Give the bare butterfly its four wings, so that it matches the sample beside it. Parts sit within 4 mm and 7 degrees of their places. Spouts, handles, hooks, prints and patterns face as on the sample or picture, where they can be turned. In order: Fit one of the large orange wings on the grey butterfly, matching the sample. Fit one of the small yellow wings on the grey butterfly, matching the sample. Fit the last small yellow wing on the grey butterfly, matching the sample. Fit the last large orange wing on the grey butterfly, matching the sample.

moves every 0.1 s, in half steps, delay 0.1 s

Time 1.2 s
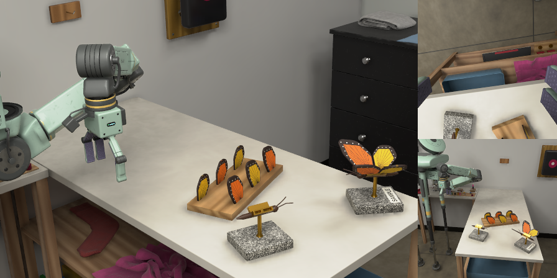C522 R440646571500600500445500583120e437615656

hold
B500500496
B500500485
B500500469
B500500454
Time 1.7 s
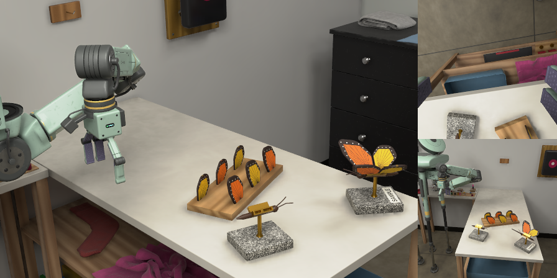C522 R439646569500600500446500584120e439615654

B500500444
B500500436
B500500431
B500500430
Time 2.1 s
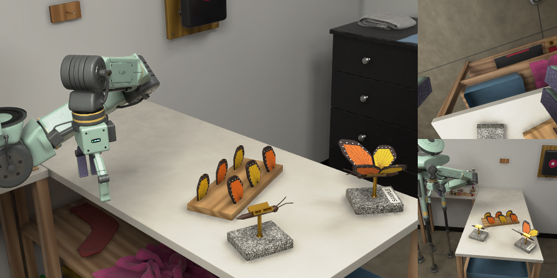C522 R436646548500600500463500593120e450615635

B500500435
B500500441
B500500451
B500500464
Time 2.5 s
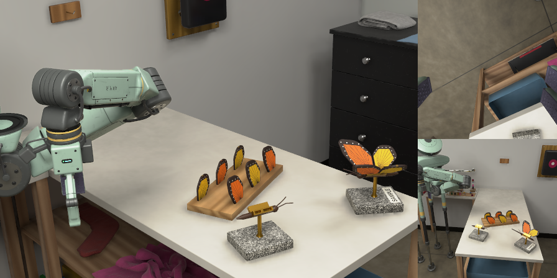C522 R430646529500600500479500598120e459615609

B500500479
hold
hold
hold
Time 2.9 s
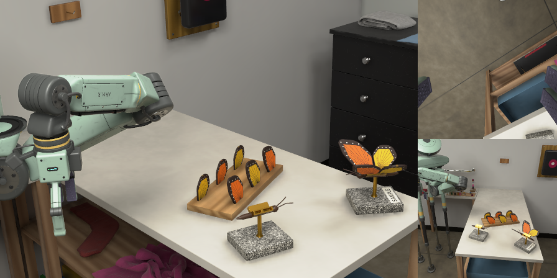C522 R426646521500600500486500599120e461615598

hold
hold
R508502513500498500460
R519506530499494502460
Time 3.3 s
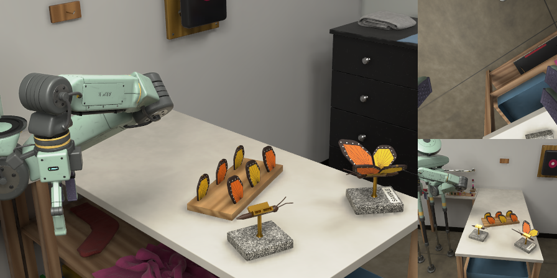C522 R426646521500600500486500599120e461615599

R534512550498488503460e480502580
R547516566497484505460e469506607
R558518582497482505460e453508623
R561520589497482505460e449520618
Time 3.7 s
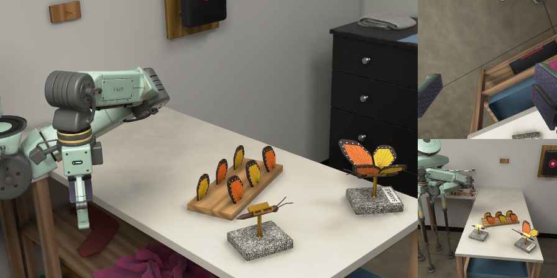C522 R434649533497600498477502597097e457617614

R561520589497480505460e438514610
R562520590498480506460e427504605
R562520590498480506462e425506594
R562520590497480505500e425506579
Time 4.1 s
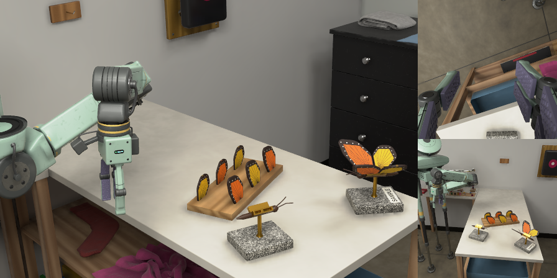C522 R448653552493600495463503593061e444620639

R562520590497480505500e428506567
R562520590498480503500e437510554
R563520589498480503500e440500542
R564520591497480505500e448502535
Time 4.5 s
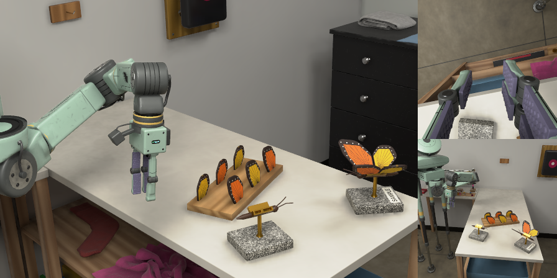C522 R461658572491599490449504586036e429622654

R562518590497482505500e465516527
R564522591499480504500e474518521
R562522587499480504500e472494513
R563520589498480503500e477490509
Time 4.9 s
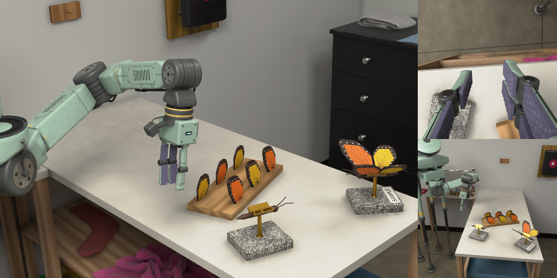C522 R473661589488598486439503579036e420625660

R564518591497480505500e491504506
R564520591497480505500
R565522590498480503500
R563520589498480503500
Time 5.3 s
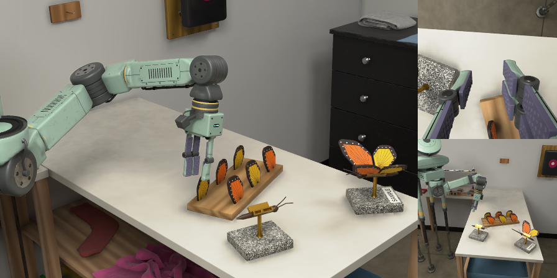C522 R489666611486597481426503567036e418626662

R563520586498480506500e521496487
R564522587498480506500e525484481
R558518578498482503500
R552514569499484502500
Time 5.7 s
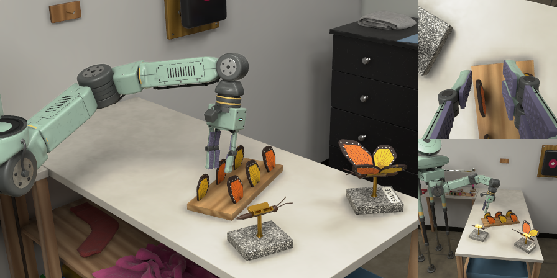C522 R500670628485596477418501557036e422627660

R539512550501490503500
R526508530502494501500
R514504512501496498500
hold
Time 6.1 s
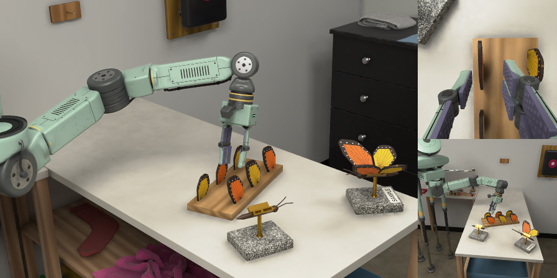C522 R509673640485595474413500549036e429629656

hold
hold
hold
hold
R508512498500498500492
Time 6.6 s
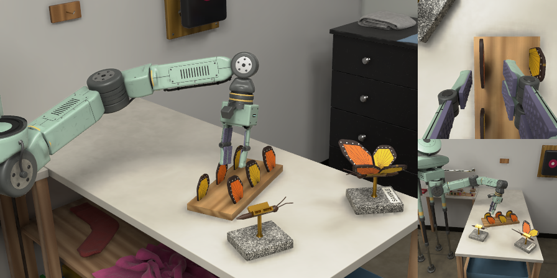C522 R509673640486596474413500549036e428629656

R515528496500498500481
R512548496
R504564498
R499570502
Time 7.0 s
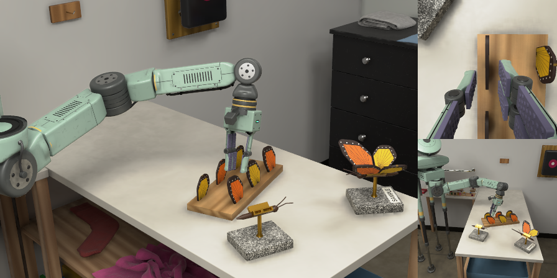C522 R511679640486596474413500548022e430632656

R499568502
R500554500
R501536498500500500500
R500518500
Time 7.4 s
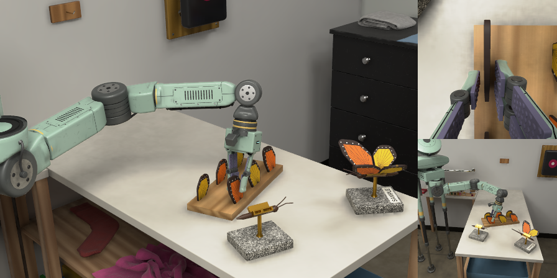C522 R511693640486596474412500548017e429639658

hold
hold
R500500500500500500483
hold
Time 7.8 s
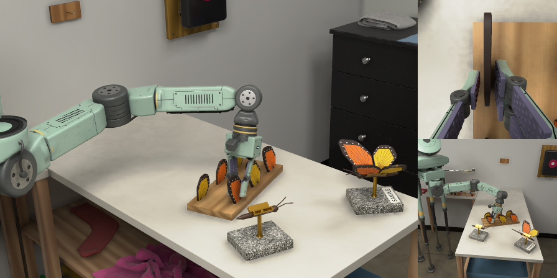C522 R511695640486595474412500548017e430640658

hold
hold
hold
hold
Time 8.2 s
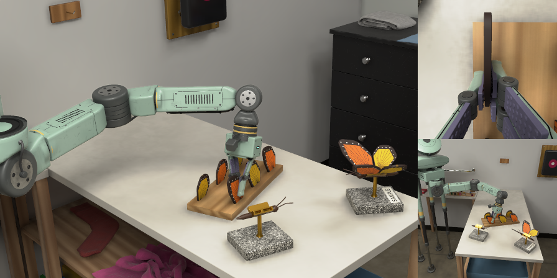C522 R511695640486595474412500548004e430640658

hold
hold
R500482500
R500466500500498500500
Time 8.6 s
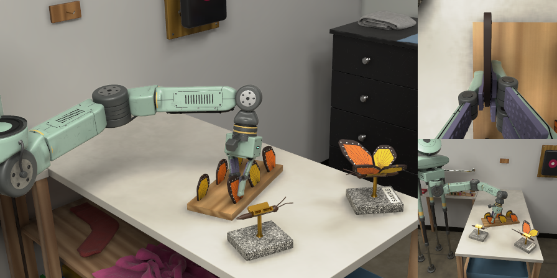C522 R511695640485595474412500548004e430640658

R500452500499492497500
R502450497499482494500
R505458489498474492500
R508468481501468488500
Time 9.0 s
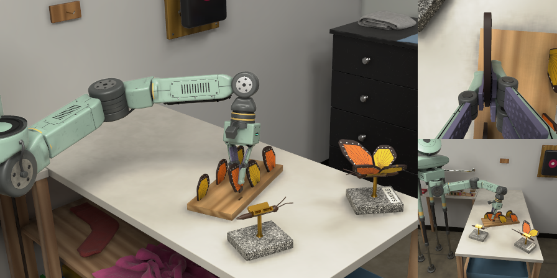C522 R511686639489596473410502543004e428636658

R512478475503464488500
R514482468506462487500
R515486464508464488500
R516486462511466488500e483466500
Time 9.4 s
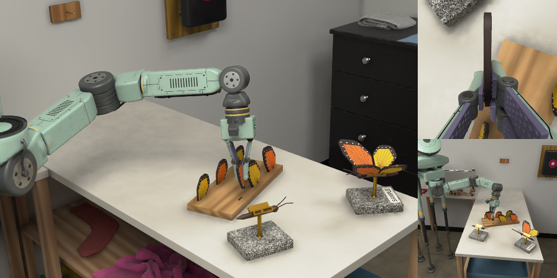C522 R514681633506597476402510515004e422632661

R516486462511466488500e488462497
R516488462509466487500
R516488462509464487500
R516486462509464487500
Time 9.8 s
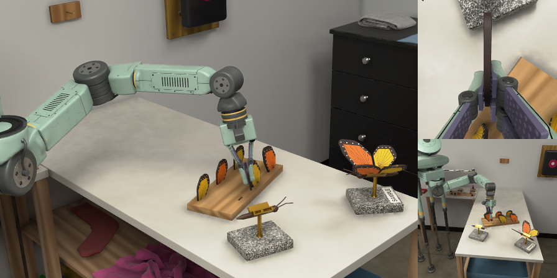C522 R517678626519597485402518494004e419625661

R517486461508464488500e508470484
R516488462508466488500e517488485
R515488464511466488500e521498487
R516486462511464488500e527502485
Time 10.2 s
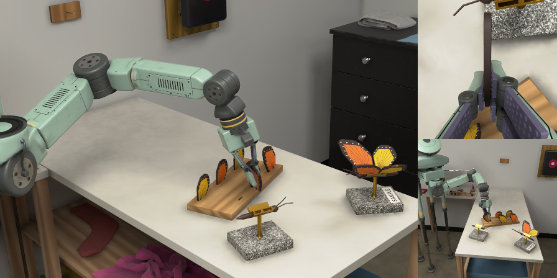C522 R521675617531595500410529468004e421619658

R516486462509464487500e533502479
R515488464509464487500e537506477
R516486462511464488500e540496469
R516486462509466490500e545498465
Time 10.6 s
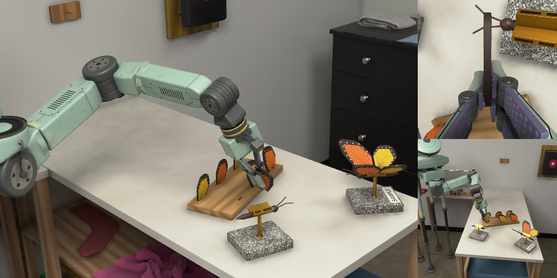C522 R524672609537591516425540448004e427620654

R513486463511466488500e549506463
R514488461509464487500
R516488462509464487500
R516486462511464488500
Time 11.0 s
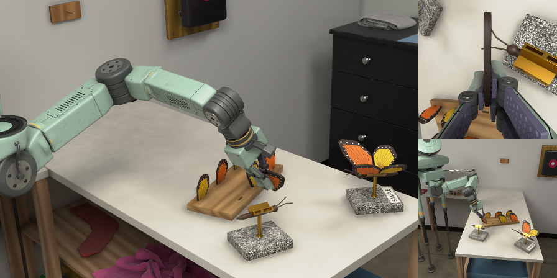C522 R527670601539586532444550434004e437619646

R513486463511464488500
R513486463511464488500
R513486463509466487500
R513486463509466487500
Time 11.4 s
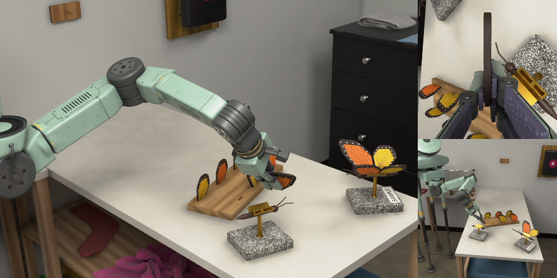C522 R530667593536580549468559426004e447616632

R514488461511464488500
R513490463509464490500e538496419
R511494466509466490500e532498420
R510498471511466491500e531510422
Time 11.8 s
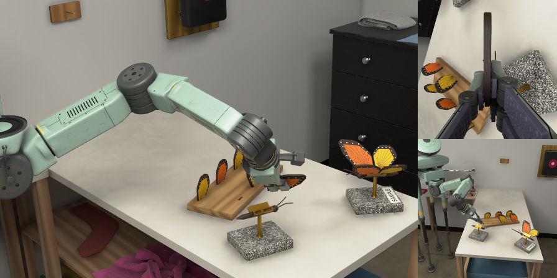C522 R533664586528574561490566425004e455615616

R510508475512464493500
R508520481512464496500
R503528488513466499500e525532427
R499534494512468501500e518522427
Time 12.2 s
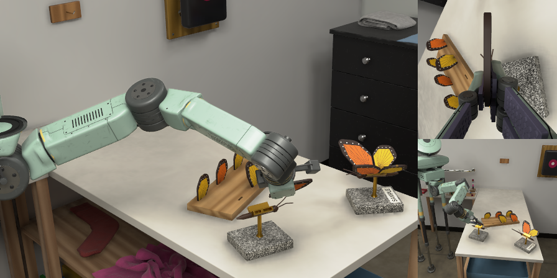C522 R535667580511566574516572433004e462619599

R497532501509474501500e511512440
R497528505506482502500e505508460
R494520508504490501500
R494512508
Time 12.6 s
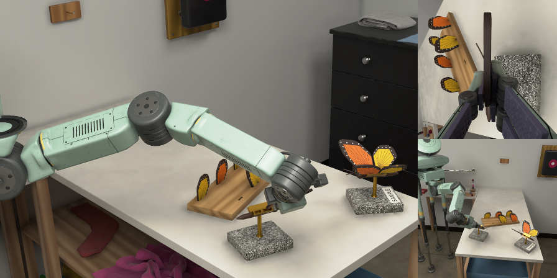C522 R534673580497561579526577441004e465623587

R496506507
hold
hold
hold
R501504503
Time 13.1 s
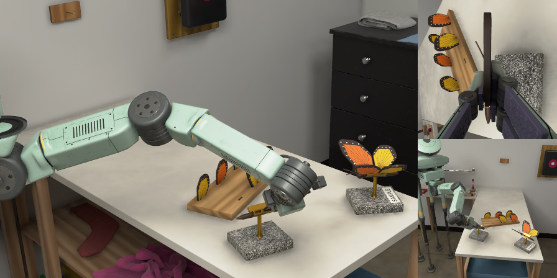C522 R534674582497561579526577442004e465623588

R498510506
R497512508
R497508508
R498504506
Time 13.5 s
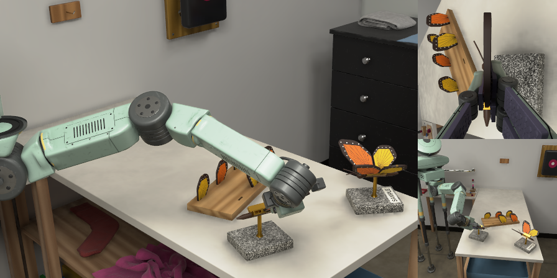C522 R533676583497561579526577442004e465624589

hold
hold
R498504503
R497508508
R495510511
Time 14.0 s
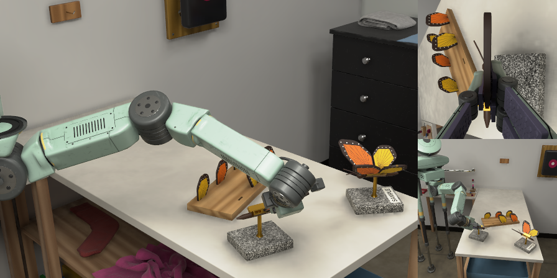C522 R533677583497561579526577442004e465623590

R495510511
hold
hold
hold
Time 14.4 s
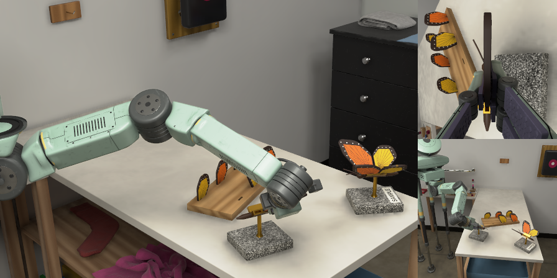C522 R532678585497561579526577442004e465623592

R501504503499500502510
hold
hold
hold
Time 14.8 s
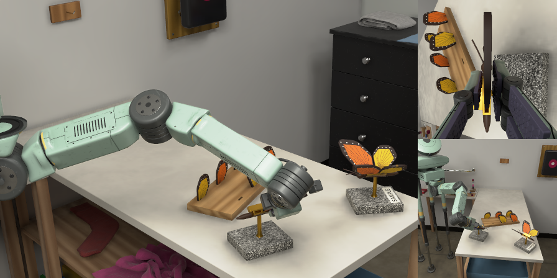C522 R532679586496561579526577441015e465624592

R502492494499500497520
R507484483498502499500
R504480476496510499500
R498480477492520497500
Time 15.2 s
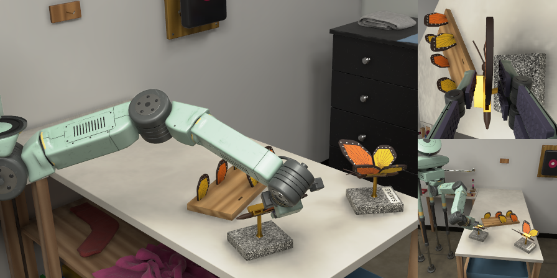C522 R533677583498562578525576440030e465623591

R491482482489528495500
R487484484484532494500
R485486483484534494500
R484486484484534494500
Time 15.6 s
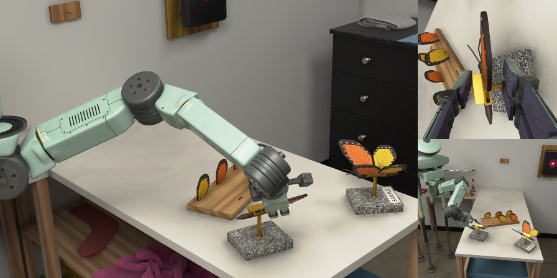C522 R531673579514568572516571431036e461615598

R484488484484534494500e471476565
R484488484483534496500e478502572
R487488484483534496500e482522577
R486488485484536494500e478524575
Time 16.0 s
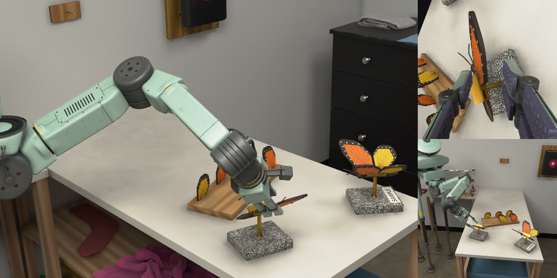C522 R527670575536575556497561421036e455610612

R485488490486536495500e477530574
R486488493485536497500e474528571
R486490500486534500500
R484490506487536501500
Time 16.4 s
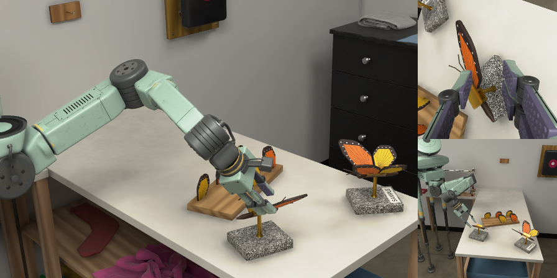C522 R524667573551579535477552418036e450616628

R485492512486536503500
R486494517487536505500
R485494522488536507500
R484494523488536507500
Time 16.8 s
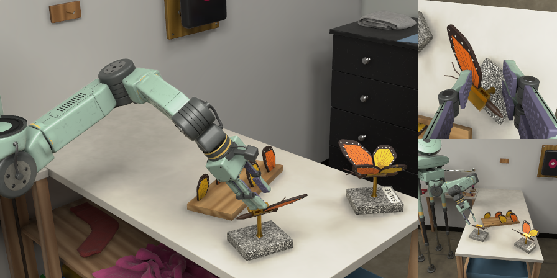C522 R521666576555582513454544423036e440619643

R484494523488536507500
R484494523488538507500
R483496525488538507500e456536543
R485496526489536505500e458530537
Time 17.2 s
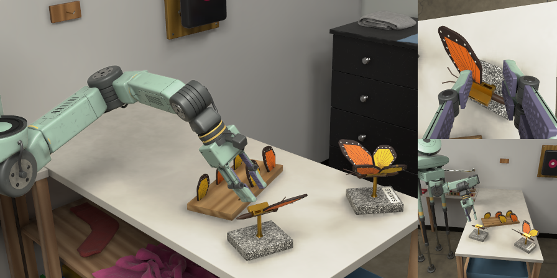C522 R518664580553585494435536433036e430626654

R485494526489536505500
R483496529490538508500
R480500537492538509500
R477504545492538509500
